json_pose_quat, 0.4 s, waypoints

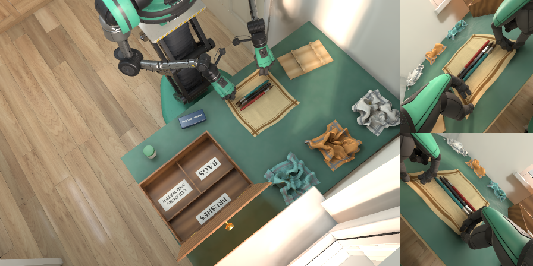R 373 12 815, 1 -1 -100, 96 26 0, 0, tips 15 42 123, 23 55 124, 6 54 124, -10 43 56, -22 42 51. L 368 205 818, -5 1 -100, -96 26 5, 19, tips 15 -30 125, 24 -64 125, 6 -64 125, -10 -41 66, -21 -39 60. Base. Camera 946 -360 2203, -34 11 -93, 59 80 -12
{"right": {"position": [0.373, 0.012, 0.815], "rotation": [0.005, 0.607, 0.794, 0.000], "gripper": 0.000, "thumb": [0.015, 0.042, 0.123], "index": [0.023, 0.055, 0.124], "middle": [0.006, 0.054, 0.124], "ring": [-0.010, 0.043, 0.056], "little": [-0.022, 0.042, 0.051]}, "left": {"position": [0.368, 0.205, 0.818], "rotation": [0.016, 0.608, -0.794, -0.020], "gripper": 0.019, "thumb": [0.015, -0.030, 0.125], "index": [0.024, -0.064, 0.125], "middle": [0.006, -0.064, 0.125], "ring": [-0.010, -0.041, 0.066], "little": [-0.021, -0.039, 0.060]}, "base": [0.000, 0.000, 0.000]}

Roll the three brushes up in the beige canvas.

{"right": {"thumb": [0.015, 0.046, 0.122], "index": [0.023, 0.053, 0.124], "middle": [0.006, 0.053, 0.124], "ring": [-0.011, 0.043, 0.056], "little": [-0.021, 0.041, 0.051]}, "left": {"position": [0.364, 0.205, 0.820], "rotation": [0.005, 0.608, -0.794, -0.011], "gripper": 0.034, "thumb": [0.015, -0.022, 0.125], "index": [0.024, -0.071, 0.125], "middle": [0.006, -0.072, 0.125]}}
